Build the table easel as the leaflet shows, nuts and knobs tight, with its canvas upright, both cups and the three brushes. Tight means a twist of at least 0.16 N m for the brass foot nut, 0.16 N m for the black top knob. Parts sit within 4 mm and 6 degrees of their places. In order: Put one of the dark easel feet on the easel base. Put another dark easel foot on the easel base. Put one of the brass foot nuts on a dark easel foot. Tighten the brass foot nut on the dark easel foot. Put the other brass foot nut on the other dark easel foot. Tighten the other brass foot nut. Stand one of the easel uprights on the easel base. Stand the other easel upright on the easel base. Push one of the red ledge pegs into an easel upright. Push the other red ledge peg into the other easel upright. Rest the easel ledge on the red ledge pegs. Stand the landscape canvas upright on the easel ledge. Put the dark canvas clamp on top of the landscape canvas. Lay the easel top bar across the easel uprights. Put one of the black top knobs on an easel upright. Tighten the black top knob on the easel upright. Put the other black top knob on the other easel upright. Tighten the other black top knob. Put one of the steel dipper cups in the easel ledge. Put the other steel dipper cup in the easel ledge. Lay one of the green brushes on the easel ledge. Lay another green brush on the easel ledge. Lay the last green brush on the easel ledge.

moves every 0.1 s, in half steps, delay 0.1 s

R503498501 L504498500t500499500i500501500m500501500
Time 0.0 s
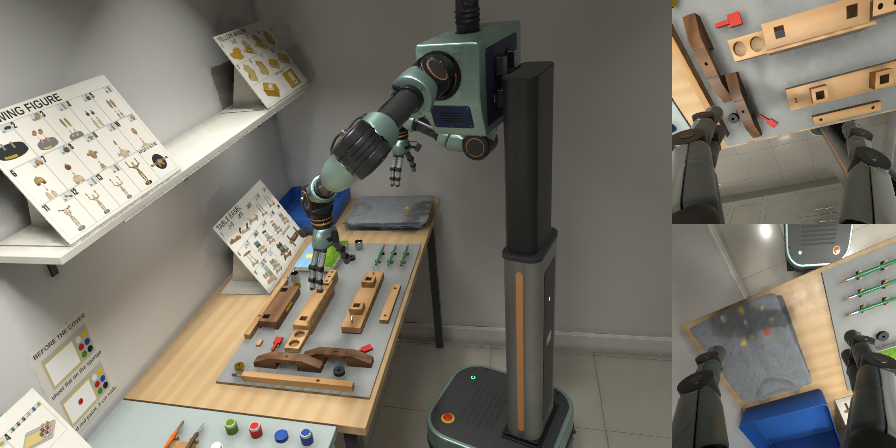C525 R535690737500600500443500418126t500425646i512574647m488574647e598654694 L465693579500600500557500582126t500575645i512426647m488426647e498590522

L501510487500496500500t500491500i500509500m500509500
L498528466500490500500t500488500i500512500m500512500
L499546446500484500500t500489500i500511500m500511500
L496558434500482500500t500492500i500511500m500511500
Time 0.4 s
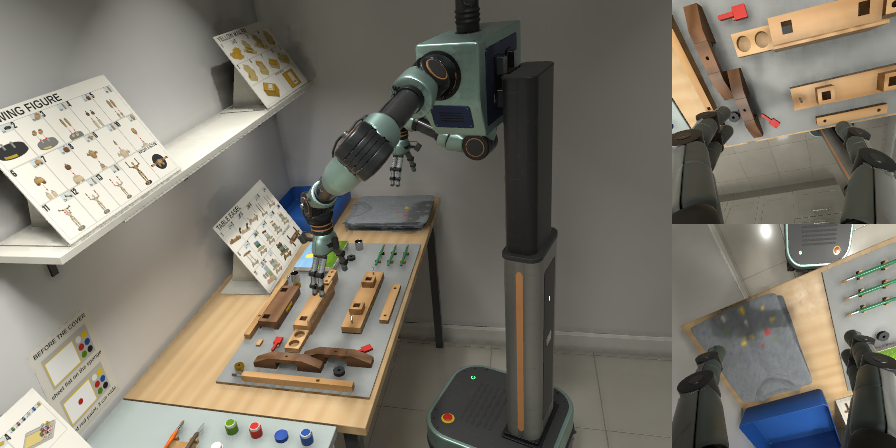C525 R535690738500600500443500418126t500425646i512574647m488574647e597654694 L465699573500600500552500586109t500564646i512437647m488437647e500591521

L495562428500480500500t500493500i500511500m500511500
L495562428501480502500t500494500i500511500m500511500
L496562430499480503500t500494500i500511500m500511500
L495564433498480501500t500494500i500511500m500511500
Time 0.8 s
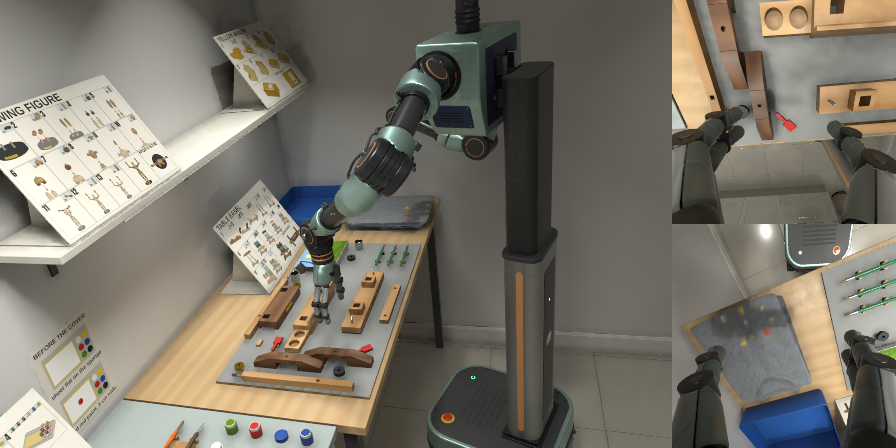C525 R535690737500600500443500418126t500425646i512574647m488574647e597654694 L463713558500600501539499592089t500556646i512450647m488450647e511603519

R503500501 L495560443498482501500t500493500i500511500m500511500
L498552460499488503500t500492500i500511500m500511500
L500534480499494503500t500491500i500512500m500512500
Lt500491500i500505500m500505500
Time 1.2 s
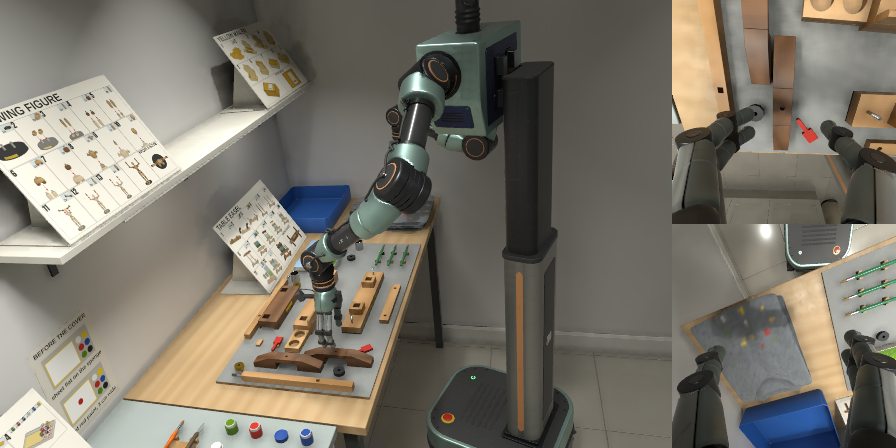C525 R535690737500600500443500418126t500425646i512574647m488574647e597654694 L462723549500600500530500595071t500549646i512461647m488461647e517613522

Lt500491500i500505500m500505500
Lt500491500i500504500m500504500
L502498499500500500500t500500499i500502500m500502500
Lt500494499i500508499m500508499
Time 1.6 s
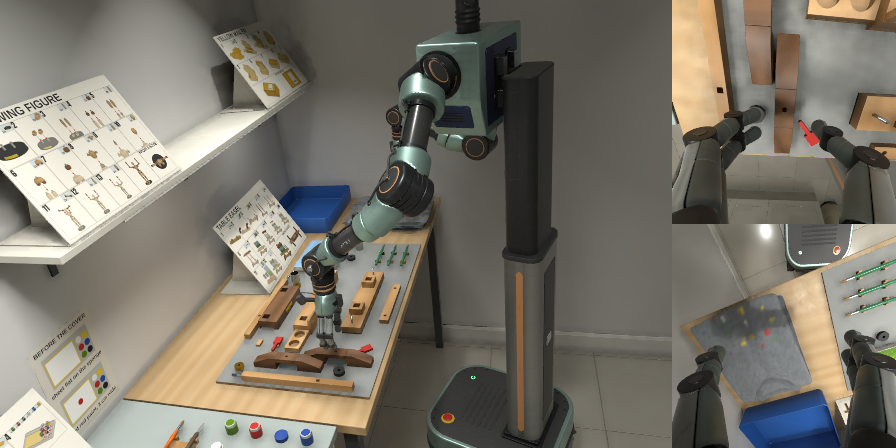C525 R535690737500600500443500418126t500425646i512574647m488574647e597654694 L462724549500600500530500596053t500538646i512468647m488468647e518615523

Li500501500m500501500
Lt500495500
Li500499500m500499500
Lt500498500i500499500m500499500
Lt500498500
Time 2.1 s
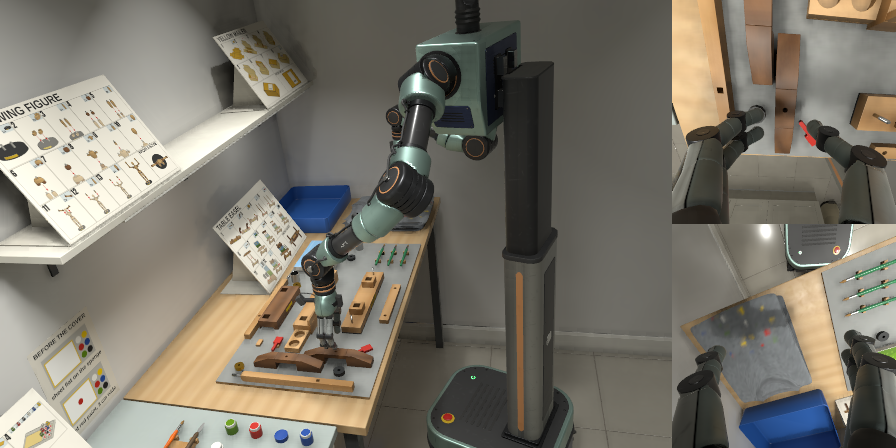C525 R535690737500600500443500418126t500425646i512574647m488574647e597654694 L462724548500600500529500596047t500533645i512470647m488470647e518615523

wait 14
L505496502
hold
L504496500
hold
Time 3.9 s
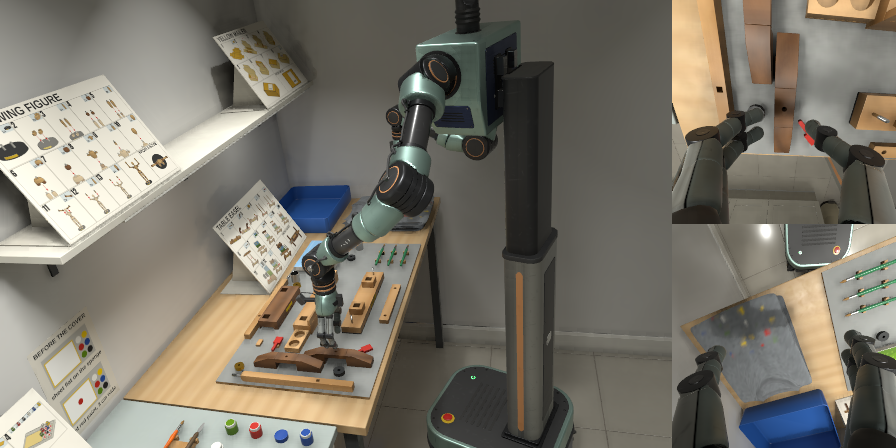C525 R535690737500600500443500418126t500425646i512574647m488574647e597654694 L462724549500600500529500596046t500532645i512469647m488469647e518615522

hold
L503500501
L500516500
L500534500
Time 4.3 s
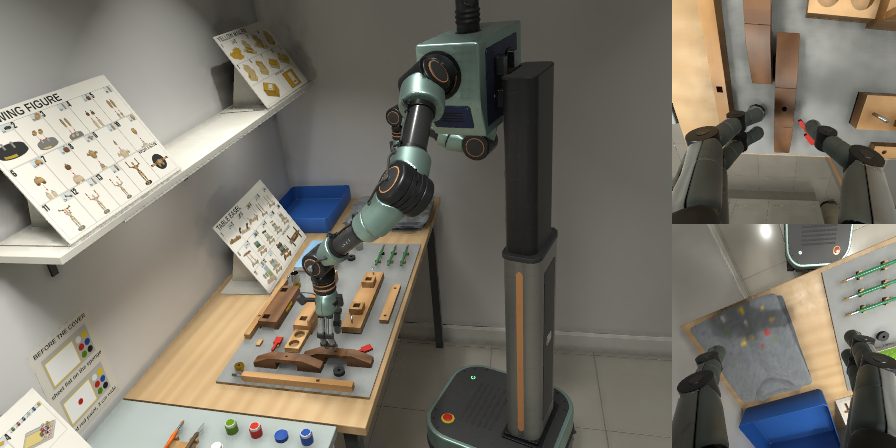C525 R535690737500600500443500418126t500425646i512574647m488574647e597654694 L462726548500600500529500596046t500532645i512469647m488469647e519617523

L501544502
L502546504
L503538501
L503524501
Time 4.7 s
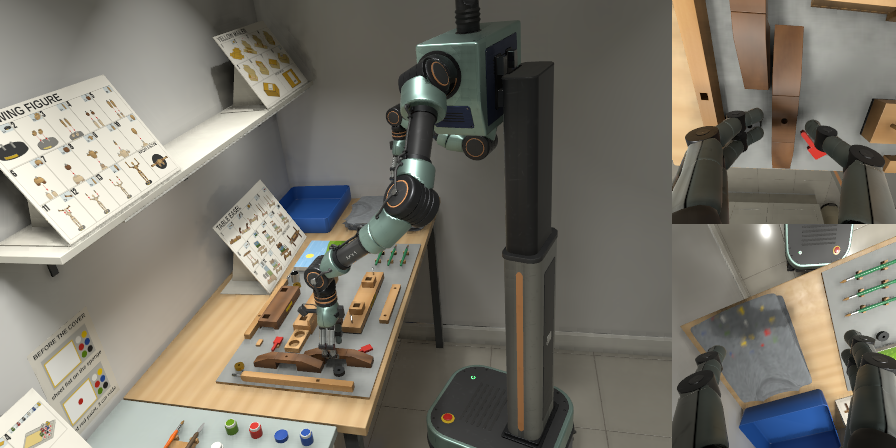C525 R535690737500600500443500418126t500425646i512574647m488574647e597654694 L462734549500600500529500596046t500532645i512469647m488469647e521625529

L503512501
hold
L504498498
Lt500496500i500504500m500504500
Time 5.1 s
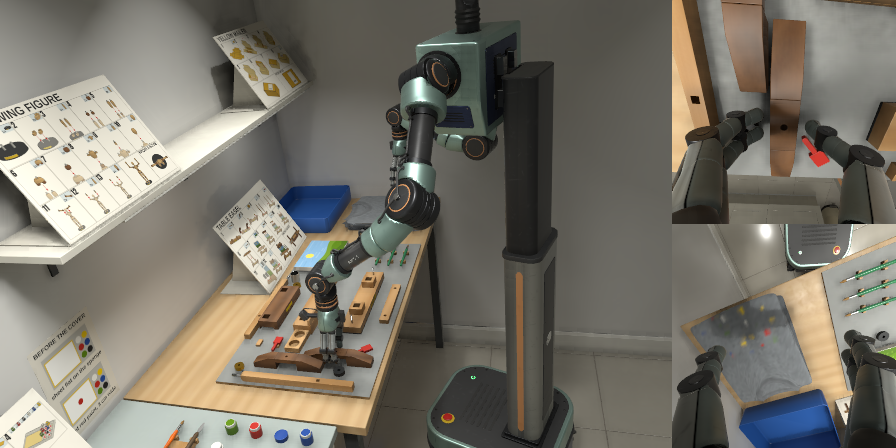C525 R535690737500600500443500418126t500425646i512574647m488574647e597654694 L462737549500600500529500596046t500532645i512469647m488469647e522629532

Lt500488500i500512500m500512500
Li500512500m500512500
Lt500497499i500503499m500503499
Lt500491497i500507498m500507498
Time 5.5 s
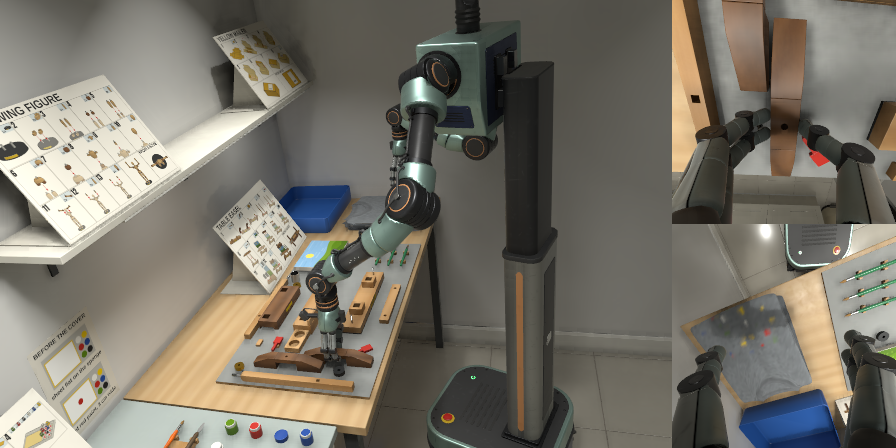C525 R535690737500600500443500418126t500425646i512574647m488574647e597654694 L462737549500600500529500596028t500523646i512478647m488478647e522629531

Lt500484494i500512496m500512496
Lt500480493i500516495m500516495
Lt500480492i500516494m500516494
Lt500479492i500517494m500517494
Lt500480492i500516494m500516494
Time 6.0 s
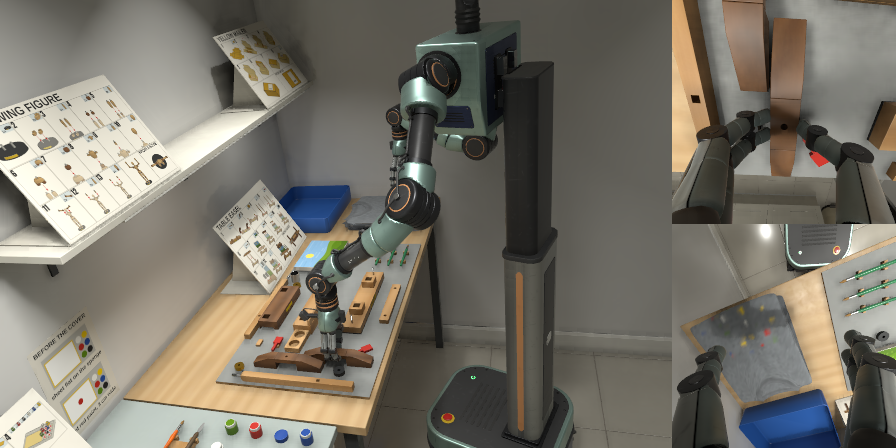C525 R535690737500600500443500418126t500425646i512574647m488574647e597654694 L462737549500600500529500596024t500521645i512480646m488480646e522629532

Lt500481493i500516495m500516495
L503494501
L501476502
L501456502t500482493i500514495m500514495
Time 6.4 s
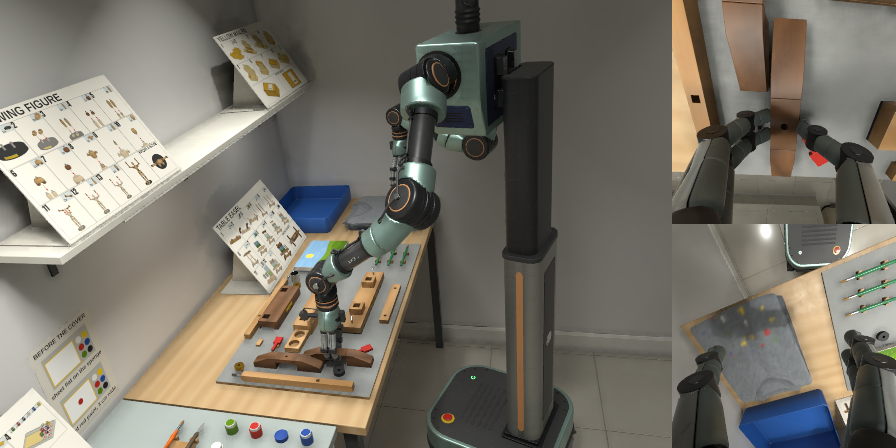C525 R535690737500600500443500418126t500425646i512574647m488574647e597654694 L462735549500600500529500596024t500521645i512480646m488480646e522627530

L506442515t500483493
L514440533t500483494
L523458558t500484494i500513495
L530478581m500513495
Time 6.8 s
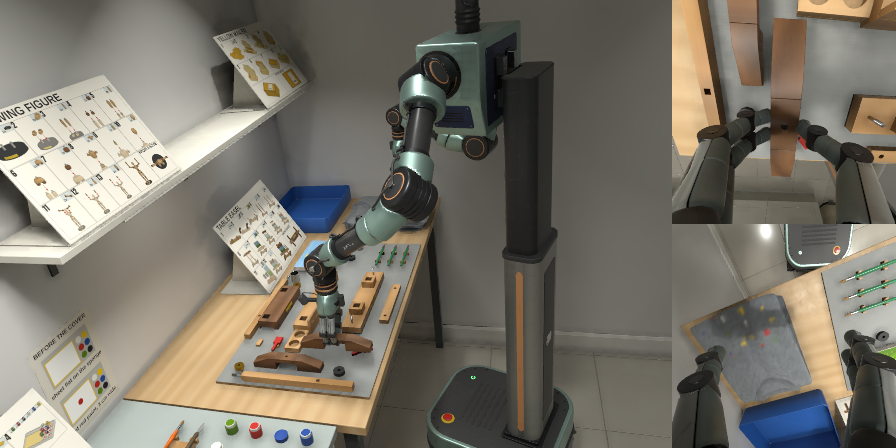C525 R535690737500600500443500418126t500425646i512574647m488574647e597654694 L463725553500600500530500596024t500521645i512480646m488480646e520620525

L532492591
L533494592
L534494590
L532498584
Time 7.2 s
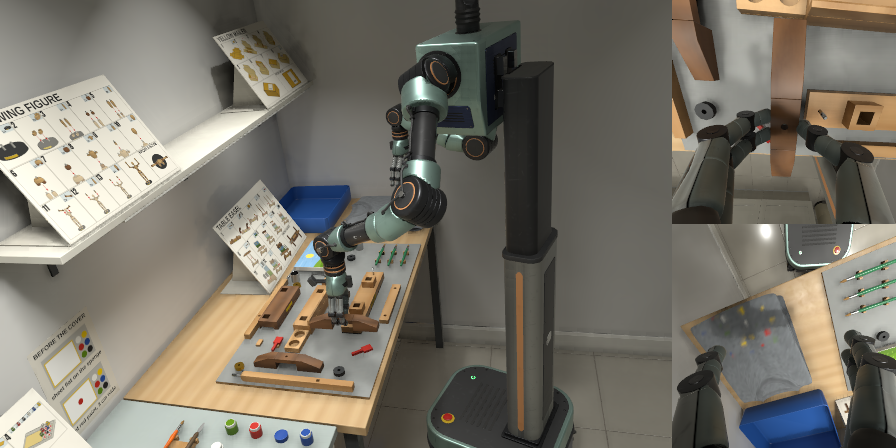C525 R535690738500600500443500418126t500425646i512574647m488574647e597654694 L471724574500600500529500596024t500521645i512480646m488480646e528630531

L522510560
L513522536
L508518514499500498500
L504506505
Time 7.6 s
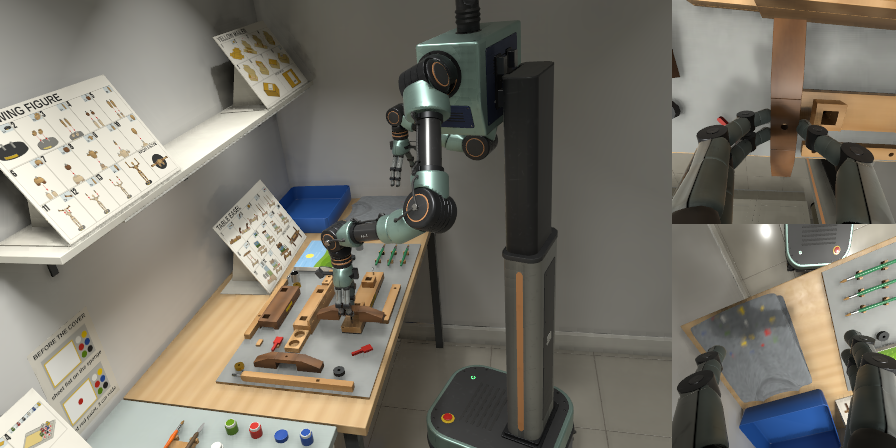C525 R535690738500600500443500418126t500425646i512574647m488574647e597654694 L474727583500600500529500596024t500522645i512480646m488480646e533638539

hold
hold
hold
hold
hold
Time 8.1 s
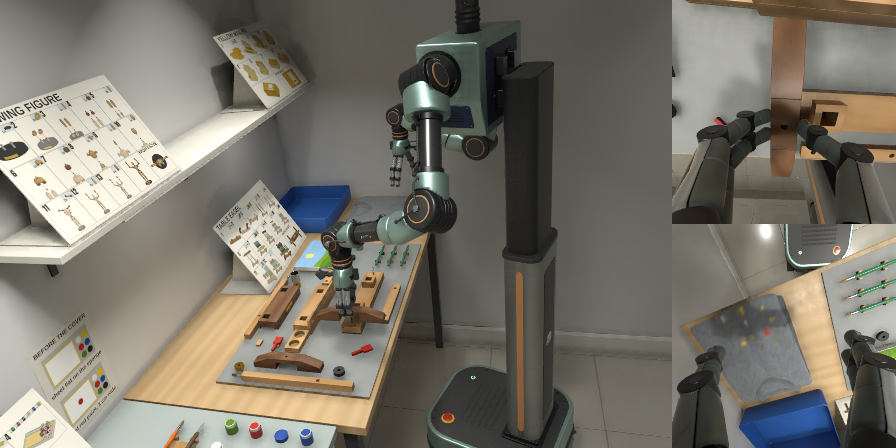C525 R535690737500600500443500418126t500425646i512574647m488574647e597654694 L474727583501600500529500596024t500522645i512480646m488480646e533639540

L502500499
L501504497501500502500
L503508497
L504510498
L503510501
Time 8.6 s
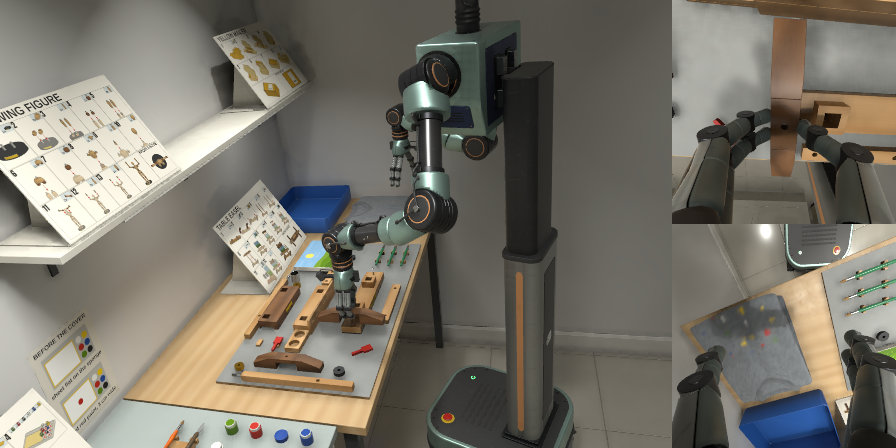C525 R535690737500600500443500418126t500425646i512574647m488574647e597654694 L474729583500600500529500596024t500522645i512480646m488480646e533639540

L503508501
L503508501
L502508499
L502510499
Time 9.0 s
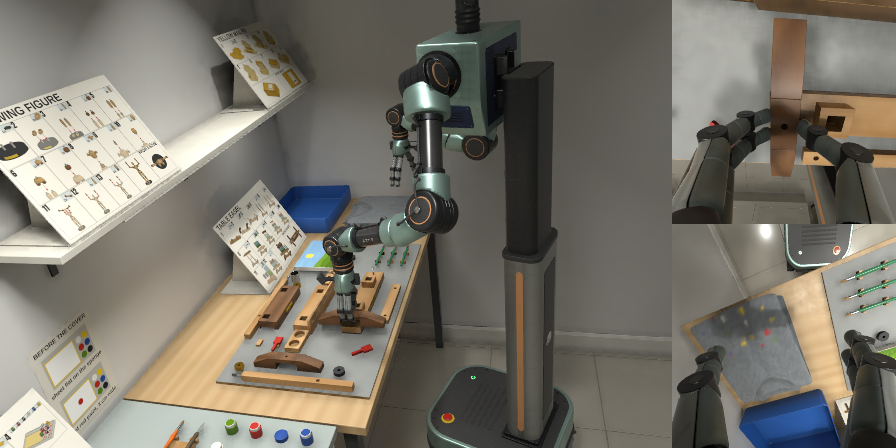C525 R535690737500600500443500418126t500425646i512574647m488574647e597654694 L474731583500600500529500596024t500522645i512480646m488480646e534640541

L502510499
L503510501
L503508501
L502508499
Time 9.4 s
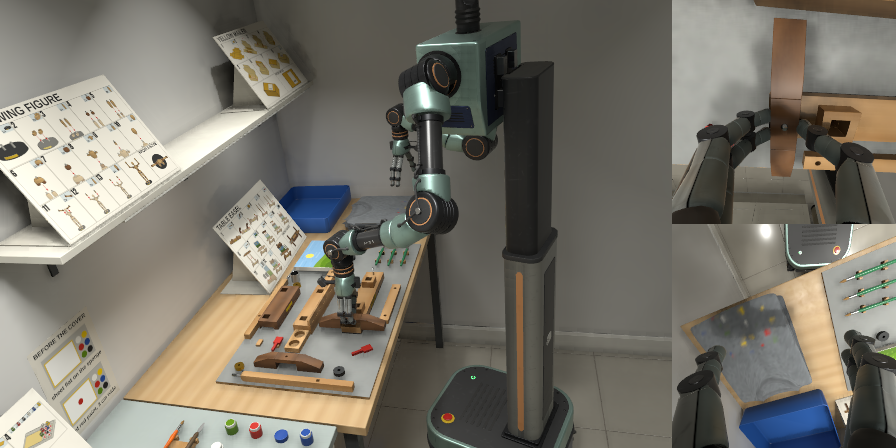C525 R535690737500600500443500418126t500425646i512574647m488574647e597654694 L474734583500600500529500596024t500522645i512480646m488480646e534641543

L502510499
L502508499
L503504501
hold
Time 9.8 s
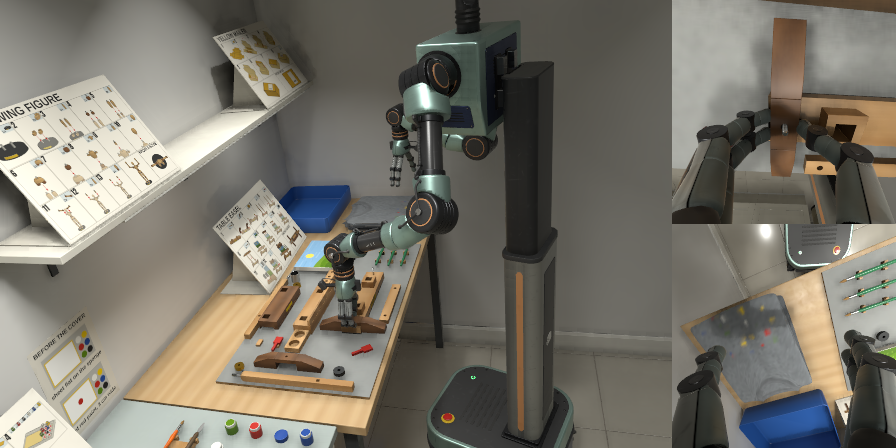C525 R535690737500600500443500418126t500425646i512574647m488574647e597654694 L474736583500600500529500596024t500522645i512480646m488480646e534642545

hold
Lt500488496i500510497m500510497
Lt500497499i500503499m500503499
Lt500501500i500499500m500499500
Lt500502500i500498500m500498500
Lt500503500i500497500m500497500
L502498499t500504500i500495500m500495500
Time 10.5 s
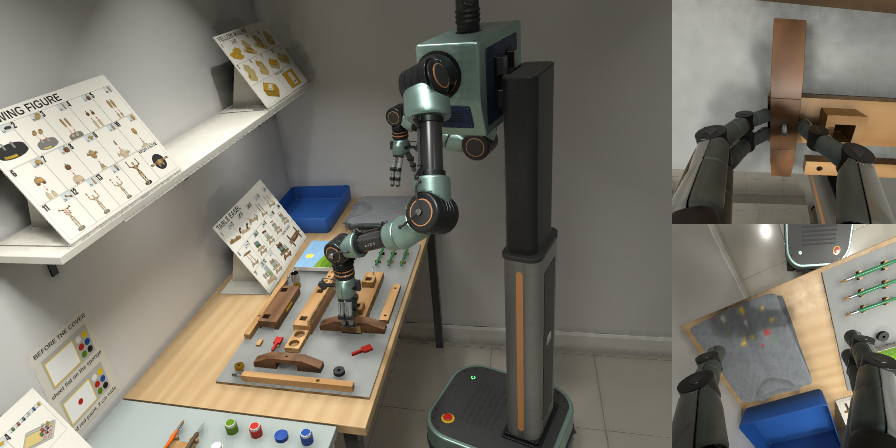C525 R535690737500600500443500418126t500425646i512574647m488574647e597654694 L474736583500600500529500596029t500523645i512478646m488478646e534642545

Lt500508500i500493500m500493500
Lt500509500
Lt500509500
Lt500509501
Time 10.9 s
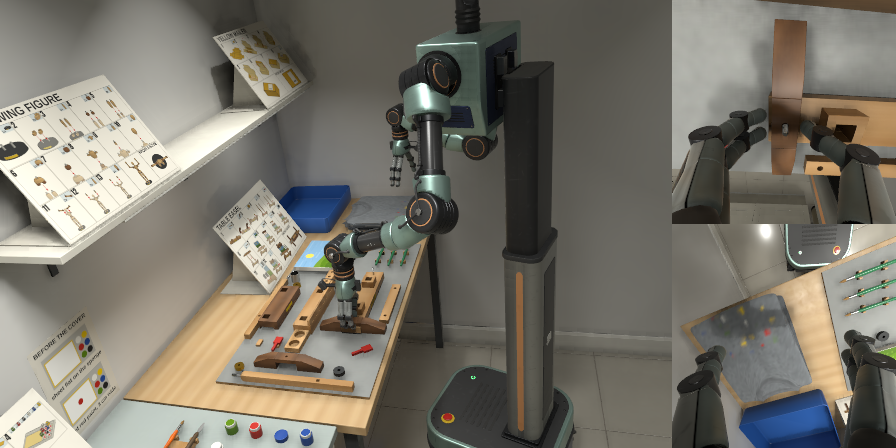C525 R535690737500600500443500418126t500425646i512574647m488574647e597654694 L474736583500600500529500596038t500527645i512472646m488472646e534642545

L503492503
L502472506t500508501
L499450503t500509501i500499500m500499500
L484436487501498502500
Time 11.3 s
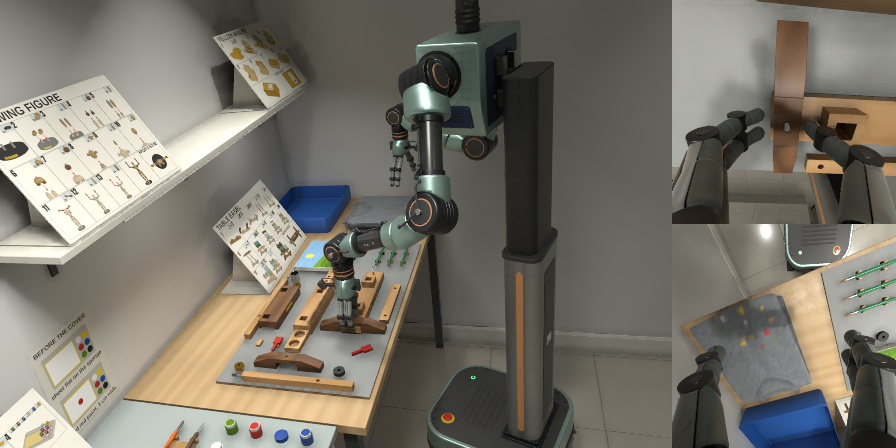C525 R535690737500600500443500418126t500425646i512574647m488574647e597654694 L473733583500600500529500596046t500533645i512470646m488470646e533640541

L464438468500500504500t500501501
L441460449502500504500t500496500i500499500m500499500
L426484440502500504500t500494500
L420494435502500506500
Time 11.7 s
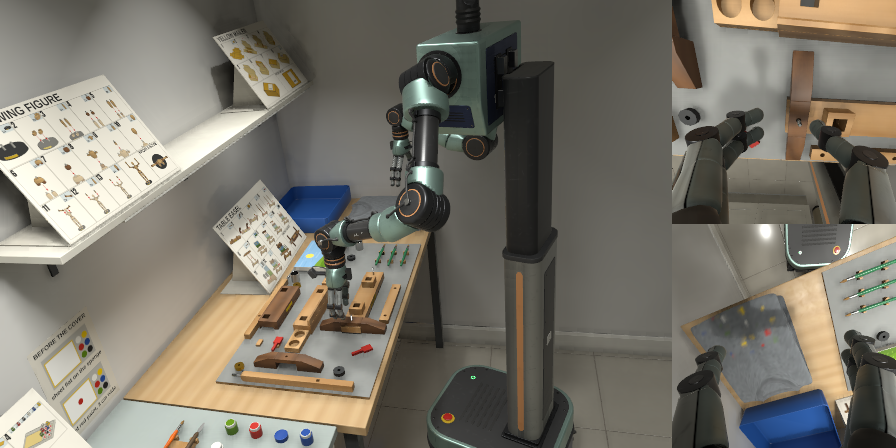C525 R535690738500600500443500418126t500425646i512574647m488574647e597654694 L466723577498600501529500596050t500537646i512470646m488470646e526632533

L420494436502500506500
L422492436501500506500
L422492436501500506500
L422494436501500506500
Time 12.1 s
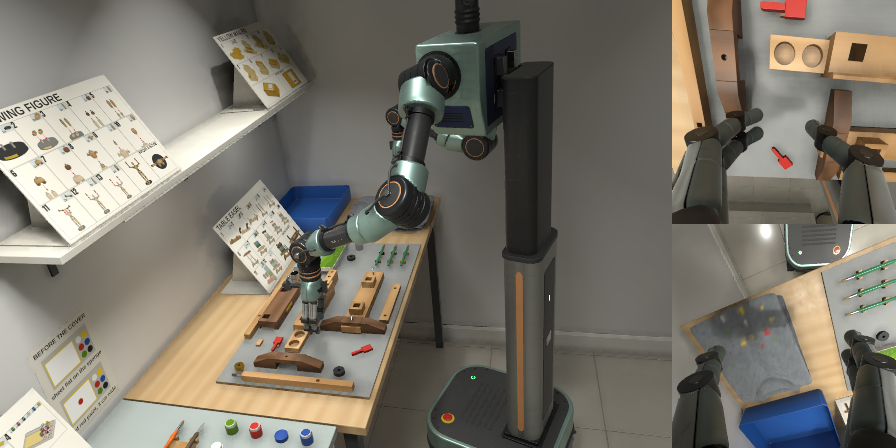C525 R535690737500600500443500418126t500425646i512574647m488574647e597654694 L447722561494600502529500596046t500532646i512469646m488469646e514626532

L424496439501500506500
L443508453501500506500
L462516468
L485512485
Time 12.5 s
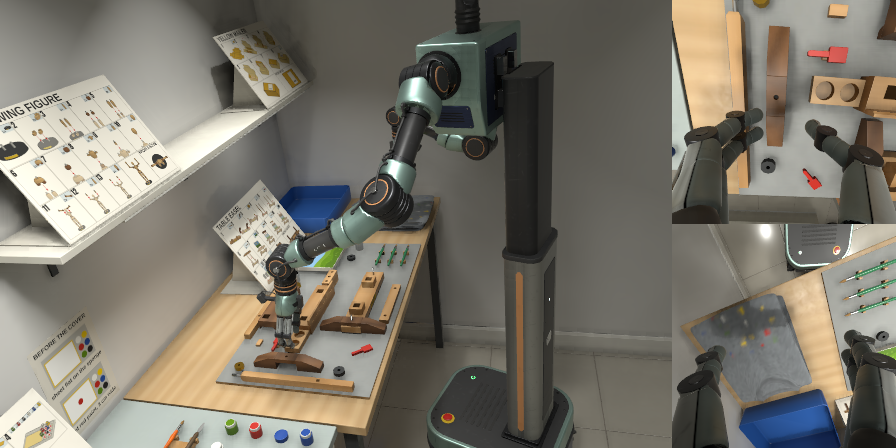C525 R535690737500600500443500418126t500425646i512574647m488574647e597654694 L433722551491600503529500596046t500532646i512469646m488469646e508627537

hold
hold
hold
hold
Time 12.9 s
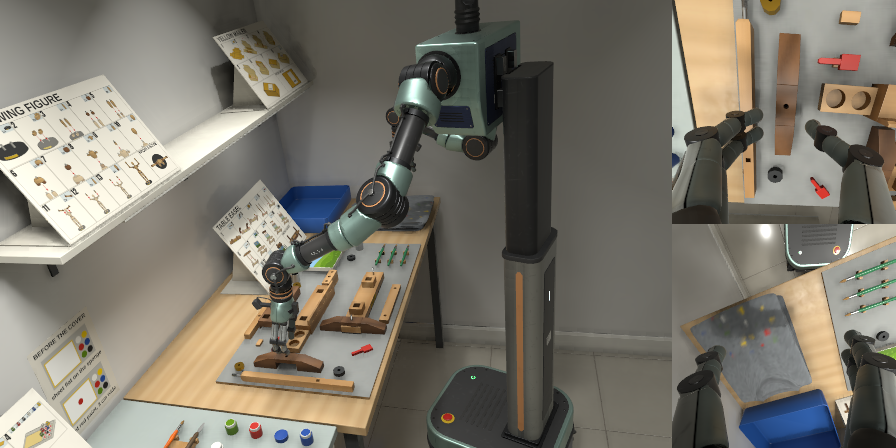C525 R535690737500600500443500418126t500425646i512574647m488574647e598654694 L430724549490599503529500596046t500532646i512469646m488469646e506628539

hold
hold
L502516504
L500534504502500499500
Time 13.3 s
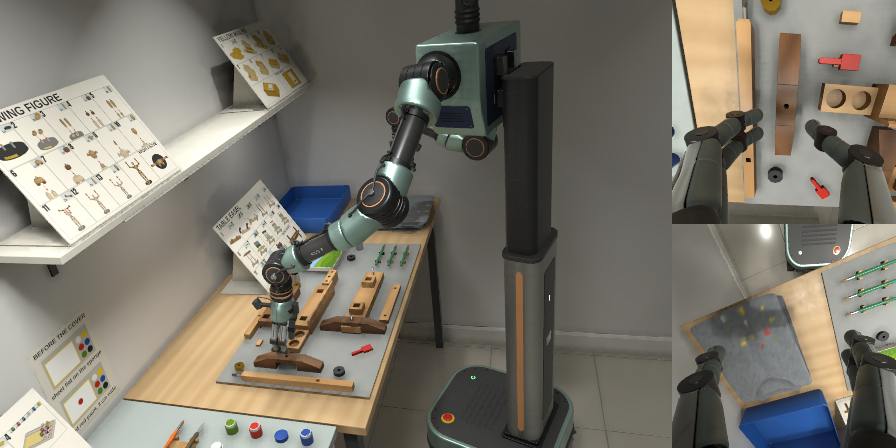C525 R535690737500600500443500418126t500425646i512574647m488574647e597654694 L430725548490599503529500596046t500532646i512469646m488469646e506628539

L502546504
L501544502
L503536501
L503524501
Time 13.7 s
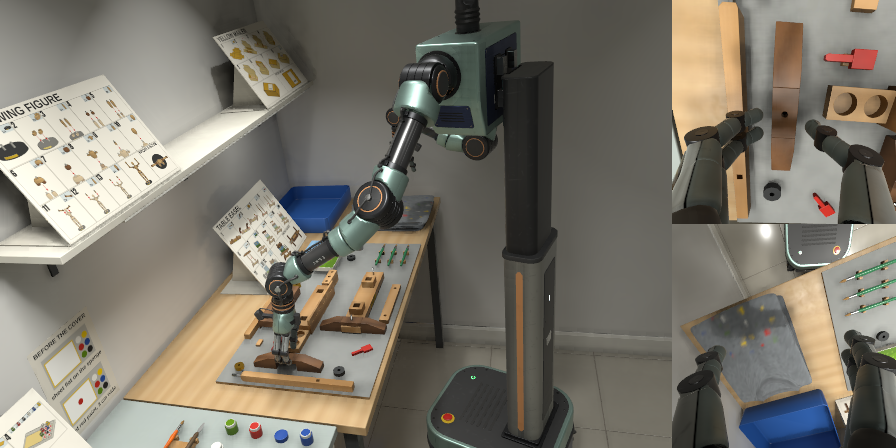C525 R535690737500600500443500418126t500425646i512574647m488574647e597654694 L430734549491599504529499596046t500532646i512469646m488469646e504633547

L503512501
hold
hold
Lt500495500i500504500m500504500
Lt500487500i500512500m500512500
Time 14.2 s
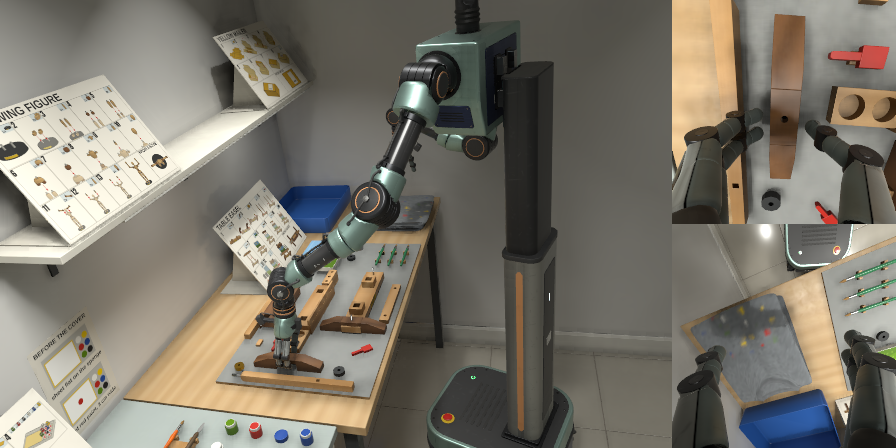C525 R535690737500600500443500418126t500425646i512574647m488574647e598654694 L430737549490599504529499596046t500532646i512469646m488469646e502635551

hold
Lt500496499i500502500m500502500
Lt500490496i500507498m500507498
Lt500484494i500511496m500511496
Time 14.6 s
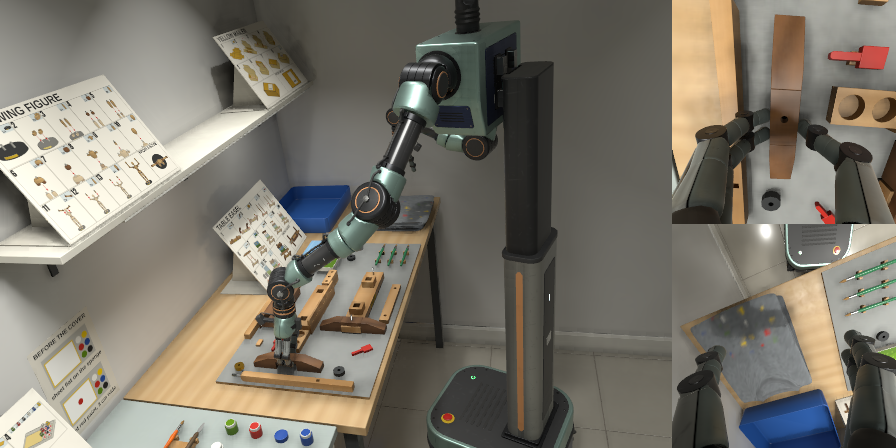C525 R535690737500600500443500418126t500425646i512574647m488574647e597654694 L430737549490599504529499596028t500523646i512478647m488478647e502635551

Lt500481493i500515495m500515495
Lt500481493i500516495m500516495
Li500517495m500517495
Li500516495m500516495
Lt500482493
L504492498t500483493i500514495m500514495
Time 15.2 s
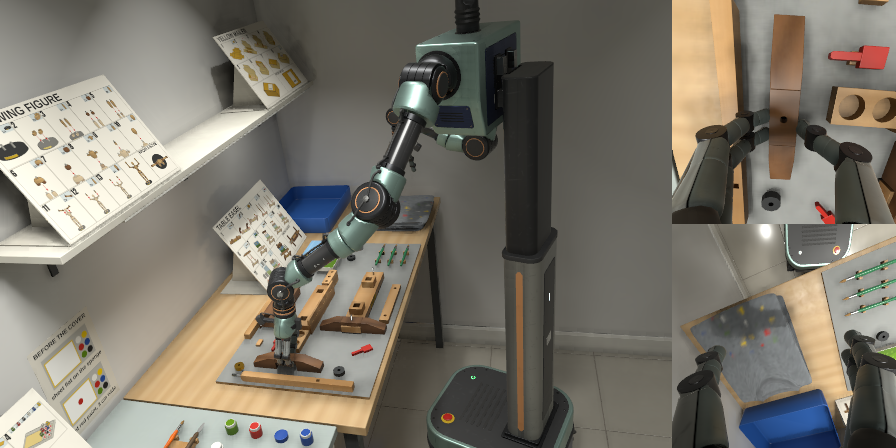C525 R535690737500600500443500418126t500425646i512574647m488574647e597654694 L430737549490599504529499596024t500520645i512479646m488479646e502635551

L504474498t500484494
L506454499499502503500i500513496m500513496
L515436509
L528430520500498500500
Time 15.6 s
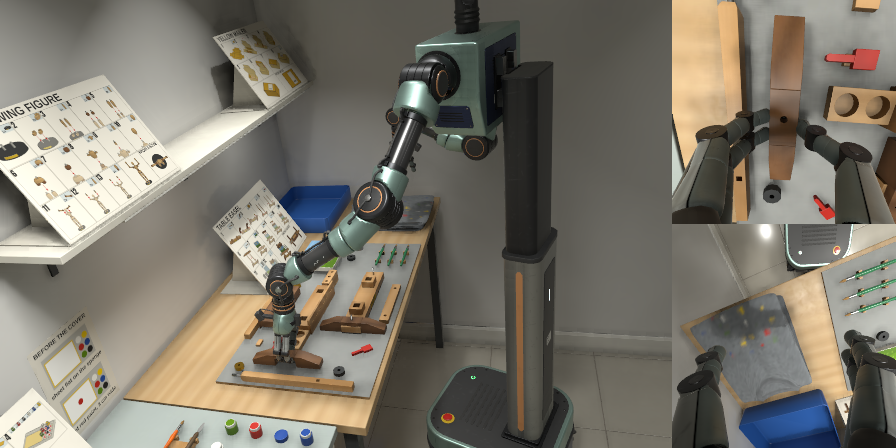C525 R535690737500600500443500418126t500425646i512574647m488574647e597654694 L430733549490599503529500596024t500520645i512479646m488479646e505633546

L551440541502494499500
L566460557502492499500
L574468566499492498500
L570470566500492500500t500485495
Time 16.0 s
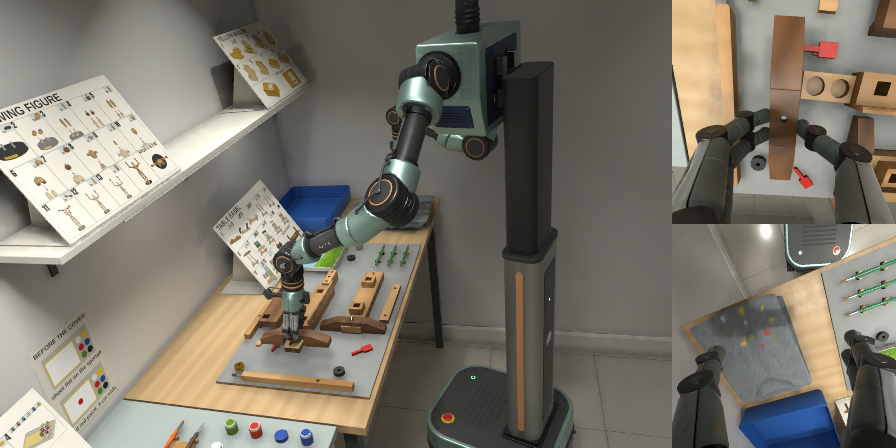C525 R535690737500600500443500418126t500425646i512574647m488574647e598654694 L441720558489599503526500597024t500520645i512479646m488479646e514624531

L565474559502492499500
L555478546502492499500
L533486525
hold
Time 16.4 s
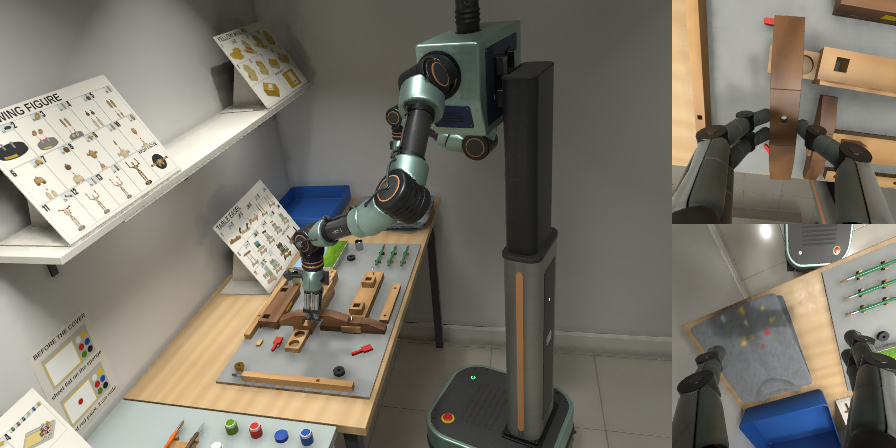C525 R535690738500600500443500418126t500425646i512574647m488574647e597654694 L452716569489599502521500598025t500521645i512479646m488479646e517622527

hold
hold
Lt500486494i500512496m500511496
hold
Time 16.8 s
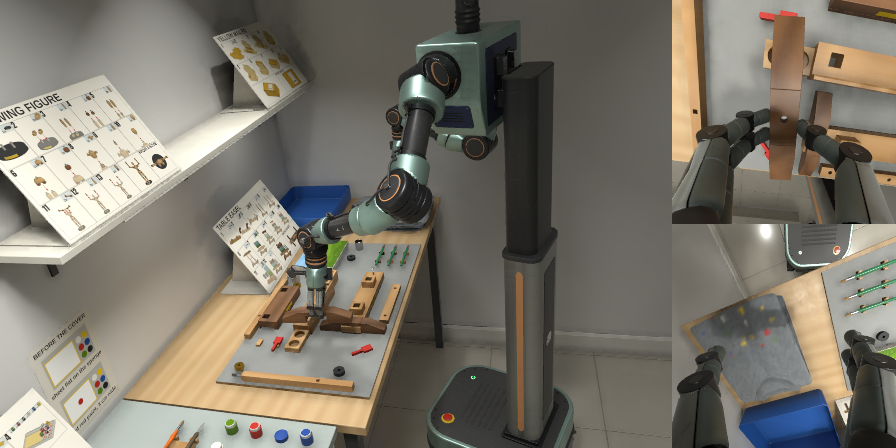C525 R535690737500600500443500418126t500425646i512574647m488574647e597654694 L453716570489599502520500598025t500521645i512479646m488479646e517621527

B501499495
L503496501 B503496482
Lt500484494i500513496m500513496 B505492465
B507489449
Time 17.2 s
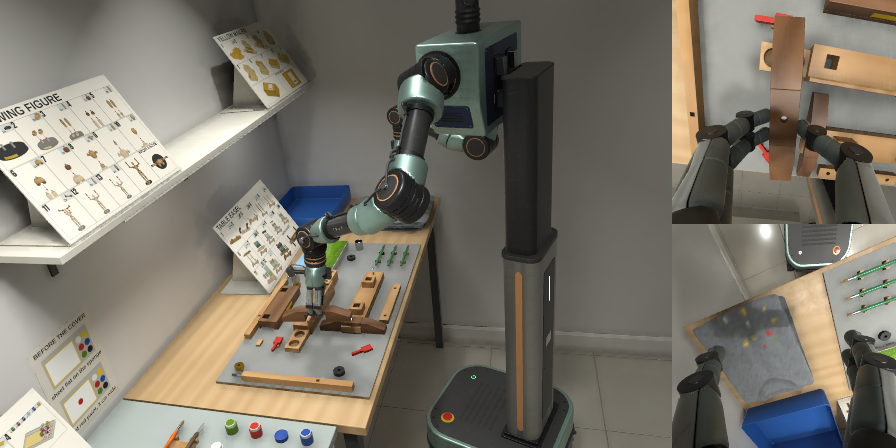C525 R537690739500600500441500419126t500425646i512574647m488574647e599654694 L452716573490599503522500598025t500521645i512479646m488479646e515621529

B509487439
L504496505 B509486436
B508487443
B507489452
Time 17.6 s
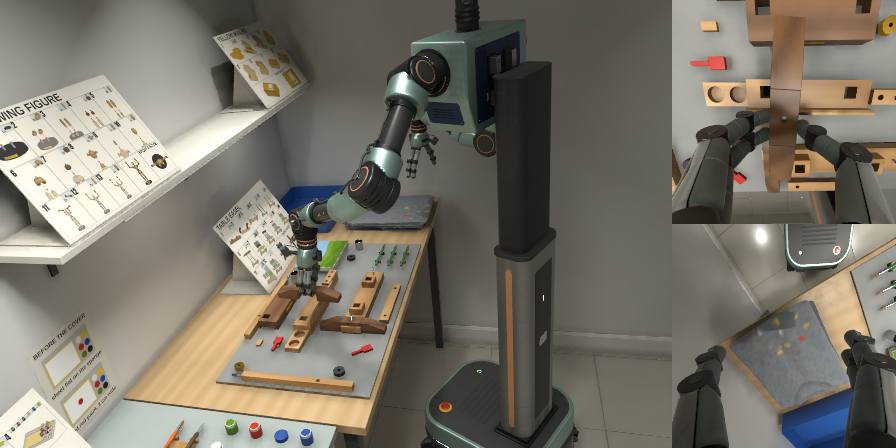C525 R557691753500600500429500430126t500425646i512574647m488574647e610654698 L446715604490599504538500593024t500521645i512479646m488479646e501622549

B505493469
hold
hold
hold
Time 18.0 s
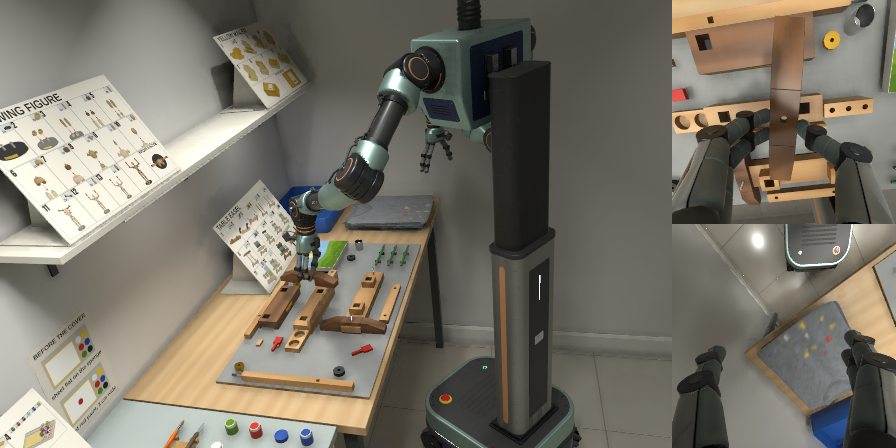C525 R570690759500600500422500437126t500425646i512574647m488574647e617654699 L445715621490599505547500588024t500521645i512479646m488479646e494621562

hold
hold
hold
hold
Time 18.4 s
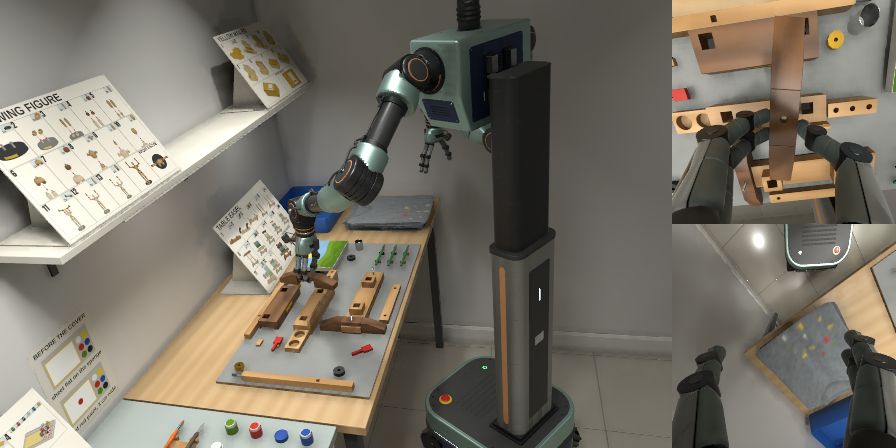C525 R569690759500600500422500437126t500425646i512574647m488574647e617654700 L444716620491599505546500589024t500521645i512479646m488479646e494622562

hold
hold
L532502513500496500500
L564506531500494500500
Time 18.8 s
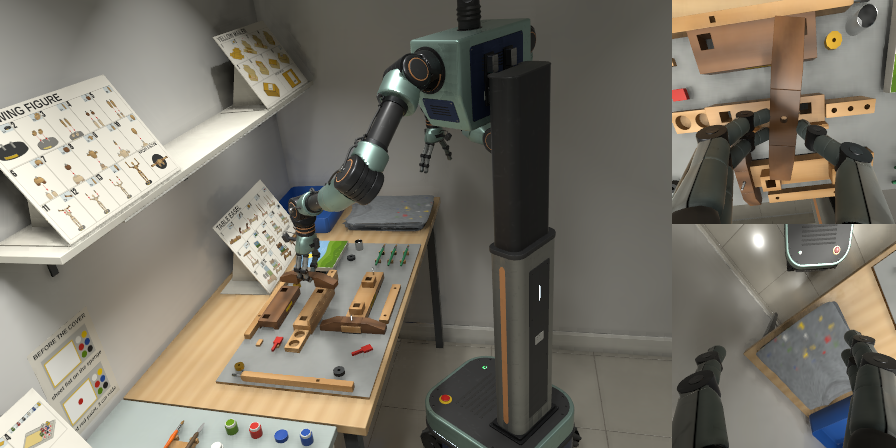C525 R569690759500600500422500437126t500425646i512574647m488574647e617654700 L444716621491599505546500589024t500521645i512479646m488479646e494621562

L588510543500492500500
L596510546500490500500
L599510549500490500500
L599512549500490500500
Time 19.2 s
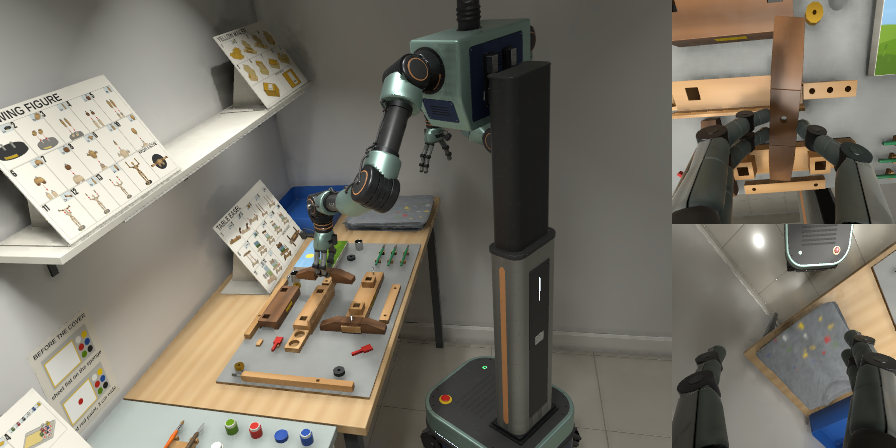C525 R569690759500600500422500437126t500425646i512574647m488574647e617654700 L463718630490599505540500592024t500521645i512479646m488479646e510634565

L599512547500490500500
L599514549500490500500
L599514549500490500500i500514495
L591514546500492500500
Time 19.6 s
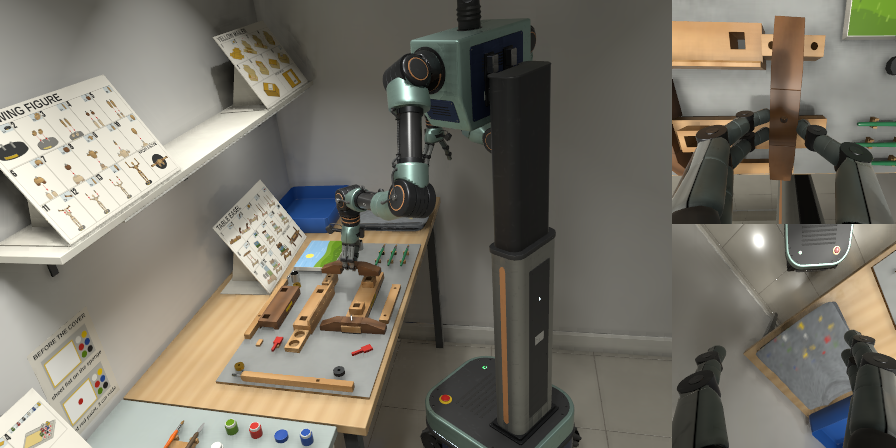C525 R569690759500600500422500437126t500425646i512574647m488574647e617654700 L481721639490599504534500594024t500521645i512479646m488479646e529643572

L572522535500494500500
L544530520500496500500
L521522508
hold
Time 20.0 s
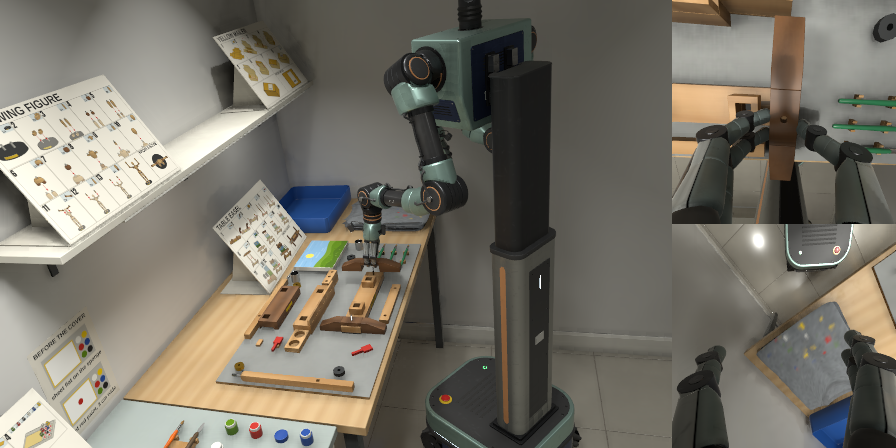C525 R569690759500600500422500437126t500425646i512574647m488574647e617654700 L496726647490599503530500596024t500521645i512479646m488479646e548648583

L499500498
hold
hold
hold
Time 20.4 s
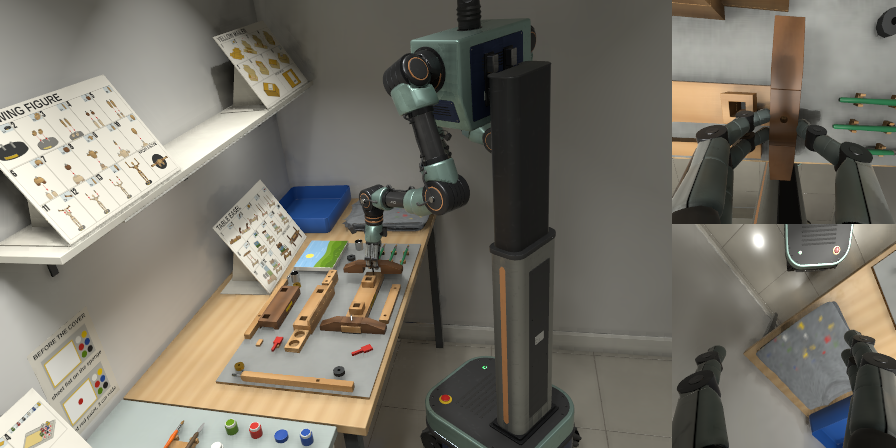C525 R569690759500600500422500437126t500425646i512574647m488574647e617654700 L496727647490599503529500596024t500521645i512479646m488479646e549648584

hold
hold
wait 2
R502498499 L501498497
L500500496
